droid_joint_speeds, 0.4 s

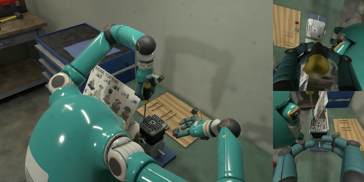R joints 3 98 25 122 -28 68 -156, 319 -217 287, -7 83 -56, 100 7 -1, 16, tips 0 -17 129, 12 16 130, -12 16 131. L joints 134 34 -60 103 -57 101 -64, 283 -52 371, 1 0 -100, -98 -18 -1, 14, tips 0 16 145, 12 -18 146, -12 -11 144. Torso joints 446. Base. Camera -285 -659 1017, 52 61 -60, 76 -65 0

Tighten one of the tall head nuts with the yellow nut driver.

[0.00, 0.00, 0.01, 0.00, 0.00, 0.00, 0.00, 0.88, 0.000, 0.000, 0.000, 0.000, 0.000, 0.000, 0.000, 0.000, 0.000, -0.01, -0.01, 0.02, 0.00, -0.01, 0.00, -2.06, 1.00, 0.000, 0.000, 0.000, 0.000, 0.000, 0.000, 0.000, 0.000, 0.000, 0.000, 0.000, 0.000, 0.000]
